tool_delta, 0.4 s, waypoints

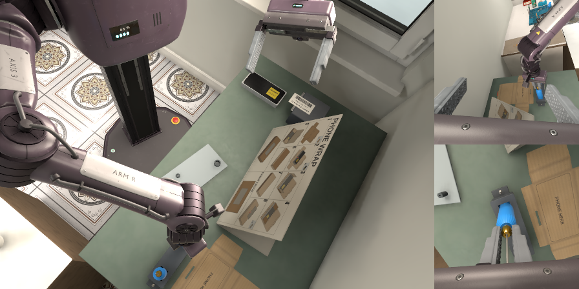R 1 830 89, 0 100 0, 62 0 -78, 14. L 157 407 329, -28 42 -86, -79 41 45, 110. Base. Camera 974, 10 91 40, 99 -10 0

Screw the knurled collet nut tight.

R499499500500500536494 L500500500500500500500 B500500500
